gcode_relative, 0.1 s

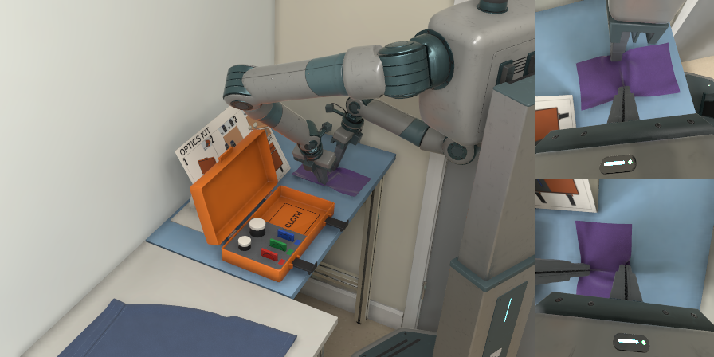R 562 3 16, 22 16 -96, 40 -91 -6, 2. L 516 85 17, 19 -42 -89, -92 -40 0, 2. Base. Camera -927 1266 1337, 68 -45 -58, -56 -83 0

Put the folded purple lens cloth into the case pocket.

T1 G91 G1 X0.3 Y-0.1 Z10.7 A0.5 B-0.2 C0.0 S5.5
T2 G91 G1 X0.9 Y0.9 Z10.8 A0.0 B0.0 C0.0 S3.1
